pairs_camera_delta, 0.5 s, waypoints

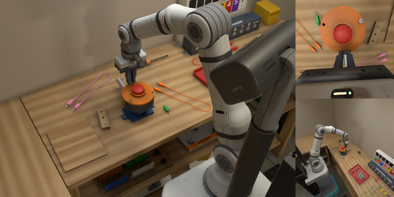R -65 -71 1395, -3 70 71, -85 36 -39, 10. Base. Camera 1920, 2 -71 -71

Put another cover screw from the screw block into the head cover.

position x=+0 y=+5 z=+4 grip=-10 | base forward=+0 left=+0 turn_left=+0.0
